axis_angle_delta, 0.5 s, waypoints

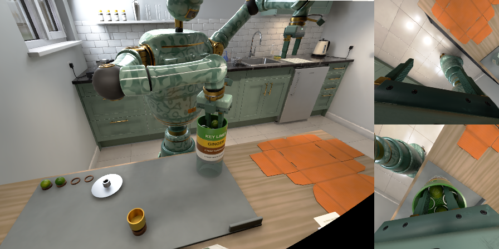R 425 -131 1043, -6 17 -98, 94 34 1, 34. L 424 392 1232, 0 0 -100, 0 -100 0, 110. Base. Camera 781 -557 1366, -66 55 -51, 64 77 -2

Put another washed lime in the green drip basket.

right position: 0.0 0.0 1.2; rotation: 0.15 -0.63 -0.76 0.4; gripper: 3.5
left position: 0.0 0.0 0.0; rotation: -0.79 0.60 -0.07 0.3
base: 0.0 0.0 0.0
